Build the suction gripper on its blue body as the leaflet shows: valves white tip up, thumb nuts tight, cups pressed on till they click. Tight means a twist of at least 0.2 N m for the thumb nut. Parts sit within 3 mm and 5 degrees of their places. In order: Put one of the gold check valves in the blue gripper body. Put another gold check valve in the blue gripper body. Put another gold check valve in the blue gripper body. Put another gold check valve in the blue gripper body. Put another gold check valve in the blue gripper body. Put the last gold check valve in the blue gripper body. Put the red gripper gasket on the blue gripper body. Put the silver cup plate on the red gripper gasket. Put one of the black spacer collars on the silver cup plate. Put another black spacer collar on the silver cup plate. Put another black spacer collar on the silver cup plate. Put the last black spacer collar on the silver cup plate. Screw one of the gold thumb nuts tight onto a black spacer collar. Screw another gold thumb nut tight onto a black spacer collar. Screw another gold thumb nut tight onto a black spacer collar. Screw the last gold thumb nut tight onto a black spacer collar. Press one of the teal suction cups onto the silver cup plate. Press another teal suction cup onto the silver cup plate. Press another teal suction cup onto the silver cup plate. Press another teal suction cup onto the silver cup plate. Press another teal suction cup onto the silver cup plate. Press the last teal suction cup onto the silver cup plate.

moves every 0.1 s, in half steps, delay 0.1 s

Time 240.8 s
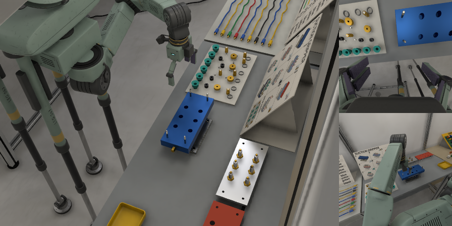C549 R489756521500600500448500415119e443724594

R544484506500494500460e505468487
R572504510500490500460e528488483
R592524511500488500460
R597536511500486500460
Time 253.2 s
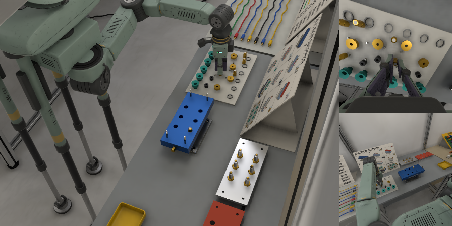C549 R526784552501600500483500401009e447735595

hold
hold
hold
hold
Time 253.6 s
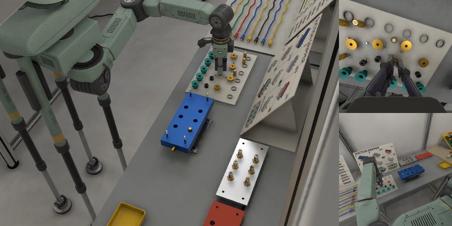C549 R526784552501600500483500401009e447735595

R500484500
R499464499
R491444484
R480436467
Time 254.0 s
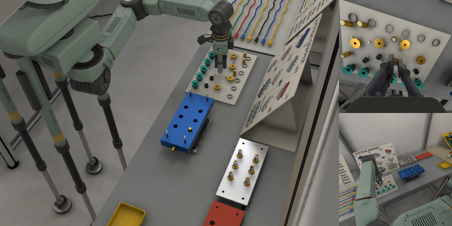C549 R525777551501600500483500401009e447732594

R467438443
R455446422
R449450411500500503500
R449452411
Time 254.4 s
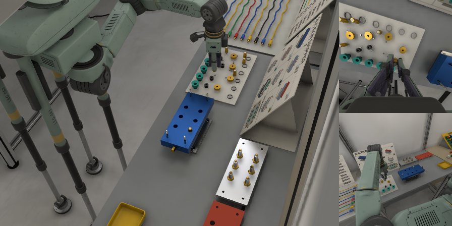C549 R516765536501600501483501401009e448724592

R450454413e514458479
R449456411e515454475
R447462407e520458471
R446474403e525464469
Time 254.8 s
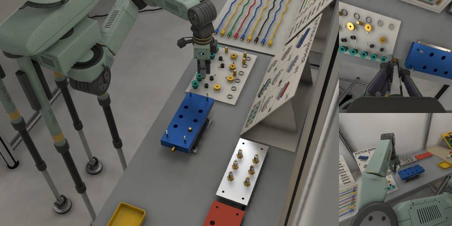C549 R505755517500600501483501401009e451715586

R445490404e541488468
R443500403e554504467
R443512403
R446518406
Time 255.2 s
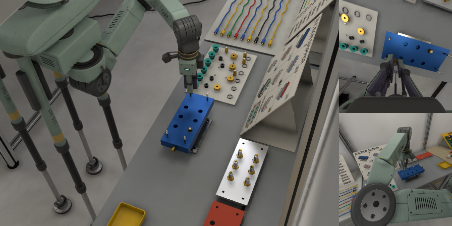C549 R493755496500600501483501401009e461712578

R449520411e560506450
R457520423e557512453
R467522441e539502459
R474524454
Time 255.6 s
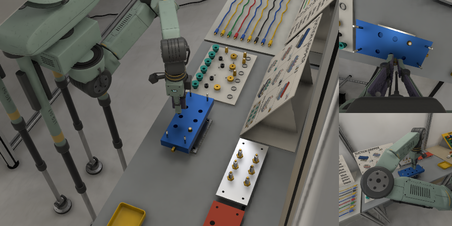C549 R483759480500600501483501401009e472711568

R484522474
R493520490
R497514497
R501506499
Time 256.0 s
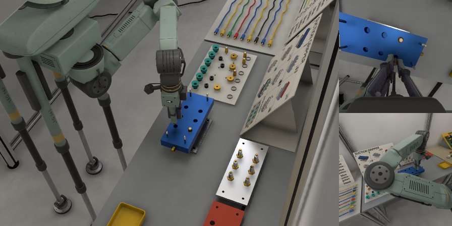C549 R481764476500600500483500401009e474712566

hold
R500500500
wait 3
R500506500
R500512500
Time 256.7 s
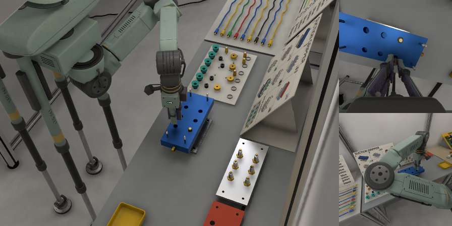C549 R481764476500600500483500401009e474712566

R500514500
R500514500
R500516500
R500518500
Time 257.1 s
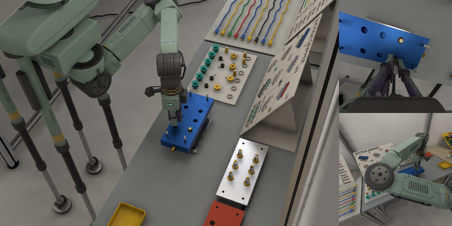C549 R481767476500600500483500401009e475714566

R500516500
R500514500
hold
hold
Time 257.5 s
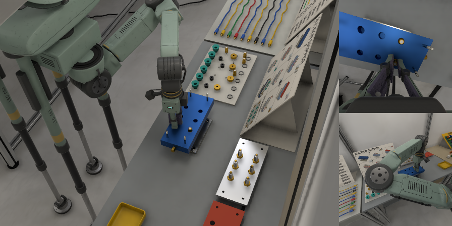C549 R481770476500600500483500401009e475715566

hold
R499500501500500500515
R499500501500500500512
R500500500
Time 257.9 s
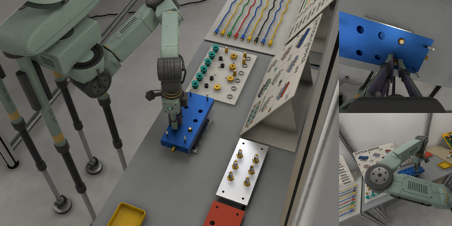C549 R481770476500600500483500401013e475715566

hold
hold
hold
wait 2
R500484500
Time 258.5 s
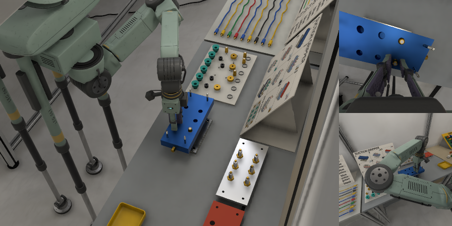C549 R481770476500600500483500401021e475715566

R503468503
R515458519
R529458538500498500500
R547468560e467506541
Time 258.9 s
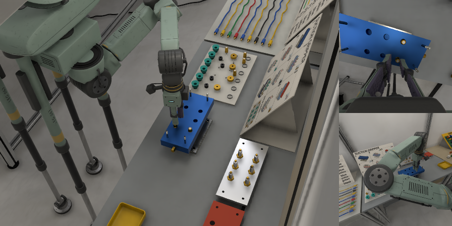C549 R485762480500600500484500401021e472714569

R558480575500498500500
R563486581500496500500
R563488581
R564490582501498499500
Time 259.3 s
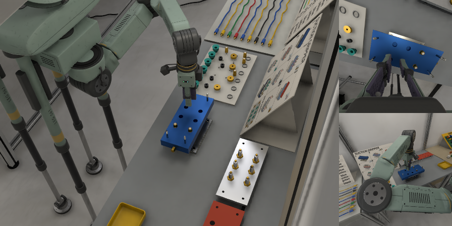C549 R497758496500600499485499401021e465719579

R566496584501498499500e472516528
R564506582503496500500e466496523
R562514579e467490520
R563522581501498499500e474502519
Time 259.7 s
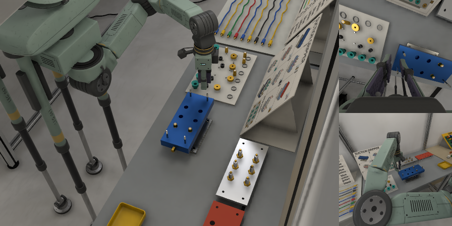C549 R511759514499600500487500401021e458720584

R562530579500498497500
R563536578501496499500
R560538575501496499500
R560538575
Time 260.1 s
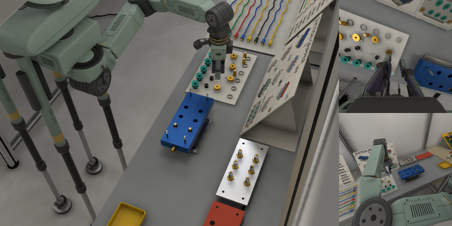C549 R525766531499600500490499401021e457726587

R558536572501498499500
R552532566
R546530556501498499500
R536526543
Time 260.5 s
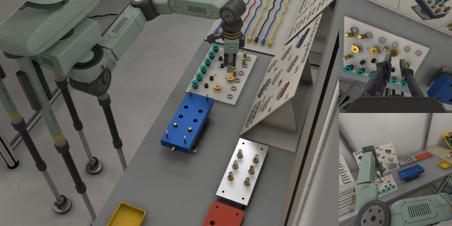C549 R536773546499600500491499400021e458730588

R528526534
R516524518
R507518507
R501510501
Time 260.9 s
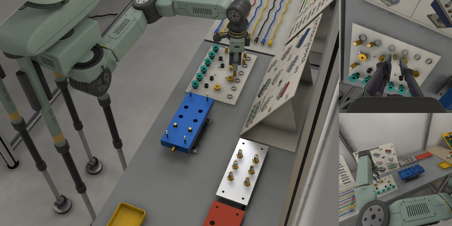C549 R540778551499600500491500400021e459733588

R500504500
hold
hold
hold
R501514499
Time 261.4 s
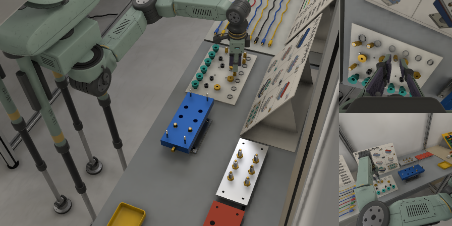C549 R540779551500600500491500400021e459733588

R500526497
R499528499
R499522501
R500512500
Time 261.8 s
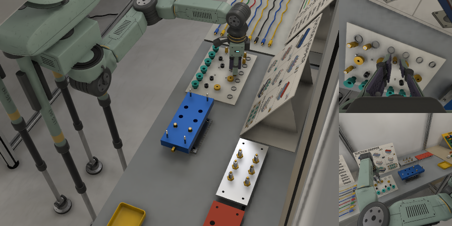C549 R540784551500600500491500400021e459736588

hold
hold
R500500500500500500479
hold
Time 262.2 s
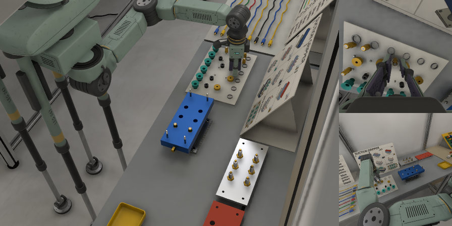C549 R540785551500600500491500400021e459736588

hold
hold
hold
hold
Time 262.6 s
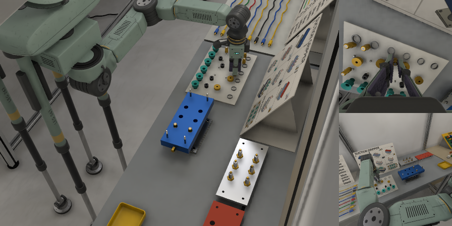C549 R540785551500600500491500400009e459736588

hold
hold
hold
hold
R500484500
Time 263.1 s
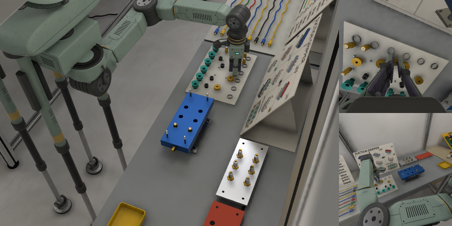C549 R540785551500600500491500400009e459736588

R499466499
R492448488
R483438472
R470440446
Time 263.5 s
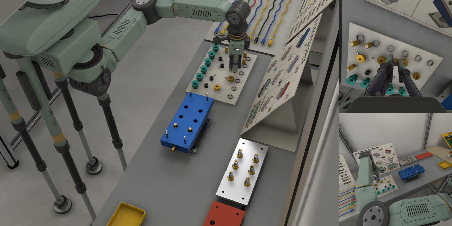C549 R539776549500600500491500400009e459731587

R458452427
R451456417
R449456414
R451458417e505464485
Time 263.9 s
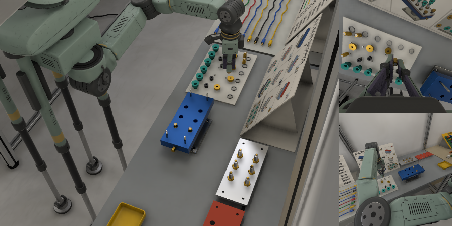C549 R529765533500600501491501400009e459725585

R451458414
R450458413
R449466414
R449478411
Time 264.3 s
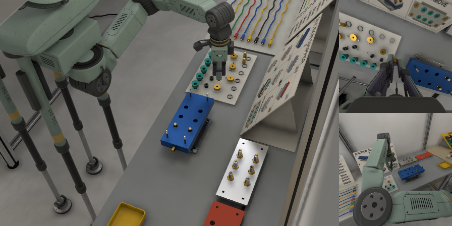C549 R519756515500600501491501400009e462717580

R446488408
R447500410e523474466
R451510414
R454518420
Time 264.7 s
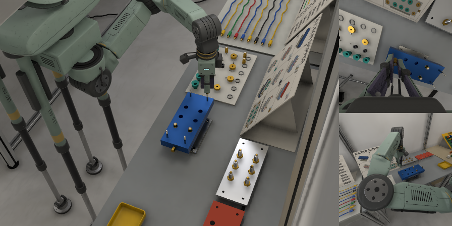C549 R507755496500600501491501400009e467711572

R460524433
R468530448
R480530464e525518486
R490526480e523530495
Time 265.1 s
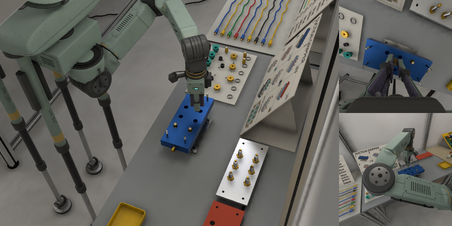C549 R499760482500600501491501400009e473712567

R496520493e517530501
R499512499e508520503
hold
hold
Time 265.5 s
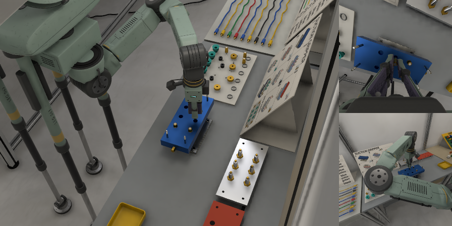C549 R498764481500600500491500400009e475716567

R500500500
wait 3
R500506500
R500512500
R500516500
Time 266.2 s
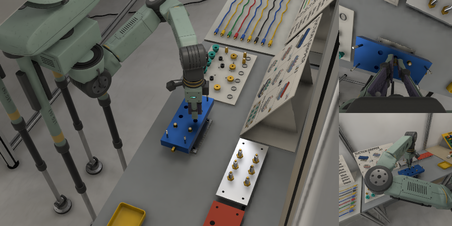C549 R498765481500600500491500400009e475717567

R500514500
R500514500
R500516500
R500516500
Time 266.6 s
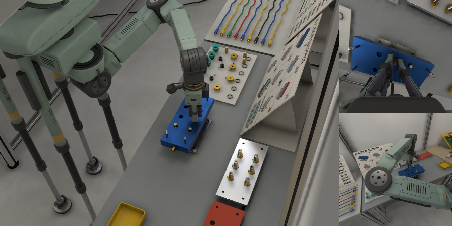C549 R498768481500600500491500400009e476718567

R500514500
R500508500
hold
hold
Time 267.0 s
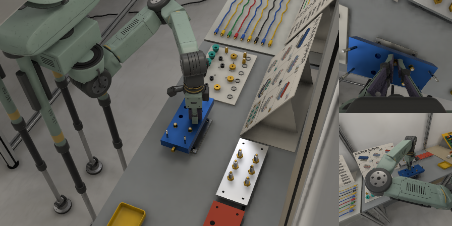C549 R498771481500600500491500400009e476719567

R500500500500500500514
R500500500500500500512
hold
hold
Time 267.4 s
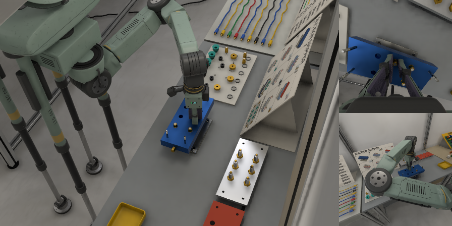C549 R498771481500600500491500400019e476719567

hold
hold
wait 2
R500484500
R503468503
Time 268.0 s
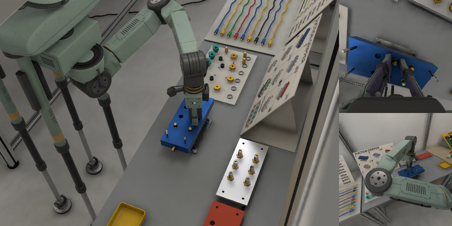C549 R498769481500600500491500400021e476719567

R512454522500496500500
R524450544500492500500
R537458567500490500500
R547472581500488500500
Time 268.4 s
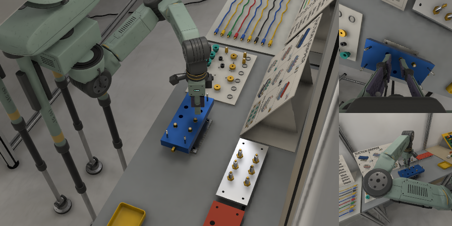C549 R503760489500600500496500400021e471717572

R554486592500484500500e460506542
R553496593501484499500
R551504591501486499500
R551512589500486500500
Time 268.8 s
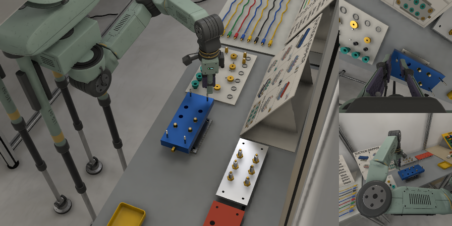C549 R514758509500600499507499400021e463720580

R553518593501484501500
R551522591501484499500
R551526591501486499500e475498517
R551526589501486499500e474482510
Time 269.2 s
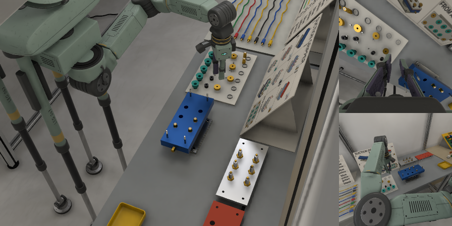C549 R526763529499600499518499402021e458723585

R551524589501486499500e485496508
R551524589501486499500e495512507
R551526589501486499500
R551526589501484499500
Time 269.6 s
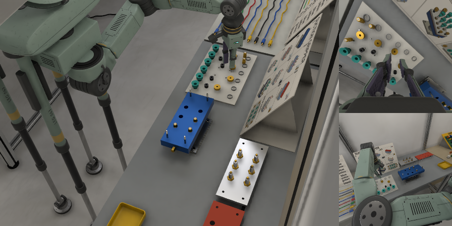C549 R537768548499600499529500404021e457724586

R551524586501484499500
R550524584501486499500
R546524580501488499500
R541520568501490499500
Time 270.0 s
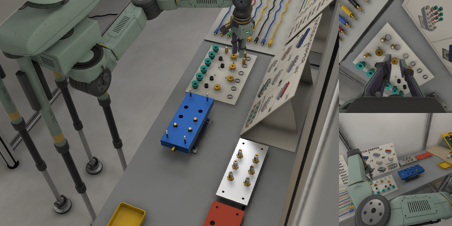C549 R547773567499600499539500408021e461728585

R534520555503492497500
R527520541
R516520521501498499500
R507518507
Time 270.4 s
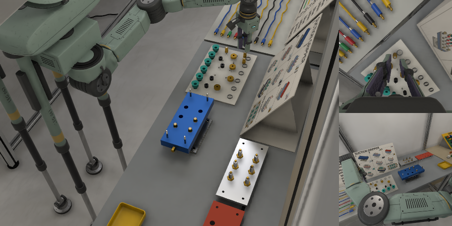C549 R553778576499600500543500410021e464730583

R503510500
hold
R501500499
hold
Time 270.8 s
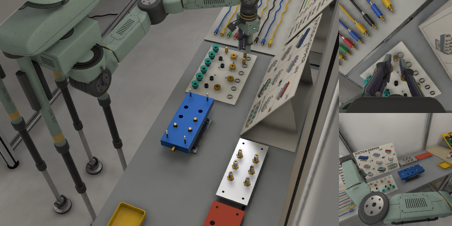C549 R553779576500600500543500410021e464731584

hold
R500514500
R499526499
R499528499
R500522500
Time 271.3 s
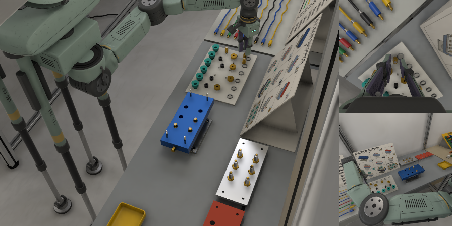C549 R553783576500600500543500410021e464733584

R500512500
hold
hold
R500500500500500500479
hold
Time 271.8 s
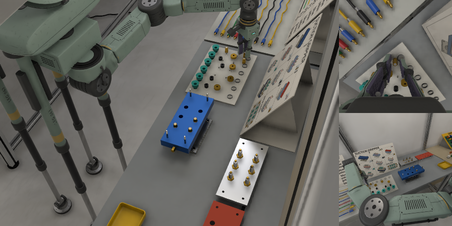C549 R553785576500600500543500410021e464734584

hold
hold
hold
hold
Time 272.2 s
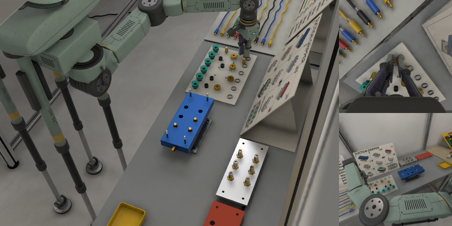C549 R553785576500600500543500410010e464734584

hold
hold
R500484500
R497464497
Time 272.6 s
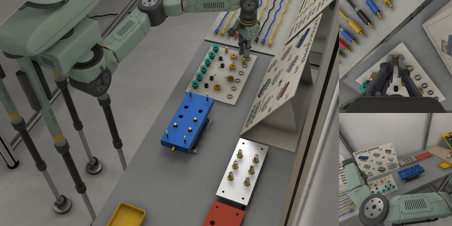C549 R553784576500600500543500410009e464733584

R488448484
R476442468
R459452443
R443466422
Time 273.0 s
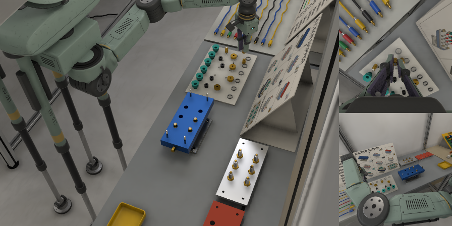C549 R549773571500600501543500410009e460727585

R436472415
R436472415
R436472415
R436472412
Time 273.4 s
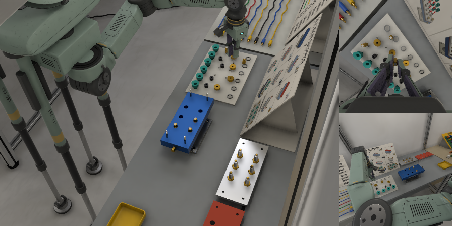C549 R536767553501600501543501410009e453723588

R436472412
R437474414
R437472414e493470493
R436472412e495466488
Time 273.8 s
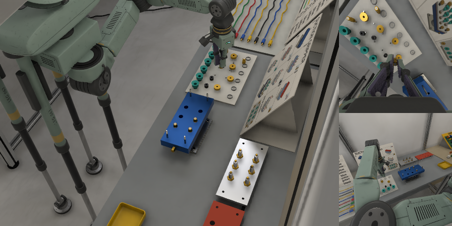C549 R522761535500600501543501410008e451717587

R436472412
R436474412e516490485
R439480412e530506486
R439488412
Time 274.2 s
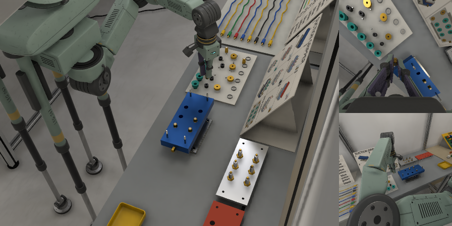C549 R508755516501600501543501410008e454713584

R435498411
R436506412e544508474
R441518418e548516475
R451526431
